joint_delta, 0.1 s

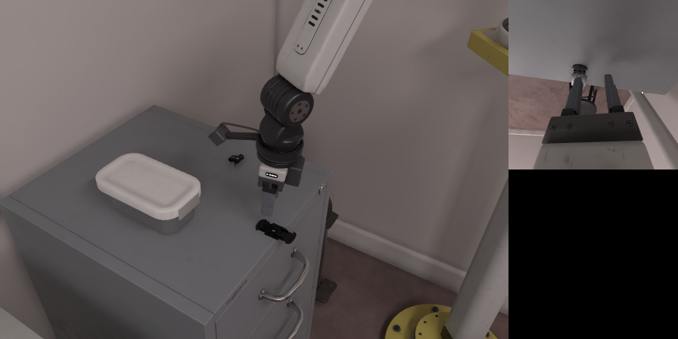R joints -10 58 96 -12 23 48, 577 69 821, 7 -7 -99, -45 -89 3, 33. Camera 731 626 1332, -17 -77 -61, -98 22 1

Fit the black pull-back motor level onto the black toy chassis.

R547502484571526260500
